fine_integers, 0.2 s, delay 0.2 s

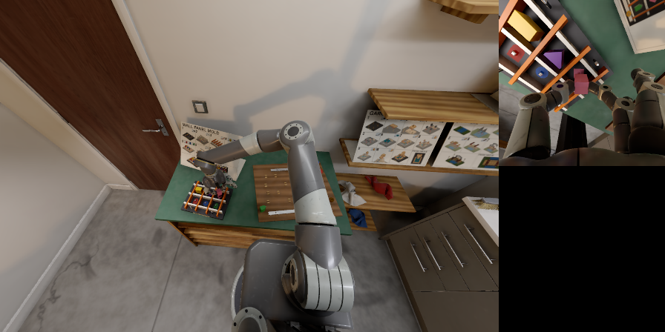R 464 385 951, 3 -5 -100, 59 -80 6, 19, tips 0 -24 175, 30 95 177, 0 19 178, -30 94 176. Base. Camera 14 165 1791, 60 6 -79, 9 -100 0
46414,38453,95053,29303,9645,262,1933,0,-2354,17541,3034,9468,17665,0,1909,17780,-3034,9429,17631,0,0,0

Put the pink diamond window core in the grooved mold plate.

46193,38757,94523,29364,9635,275,440,0,-801,16970,3034,9461,17672,0,-364,16823,-3034,9491,17611,6,-1,-1
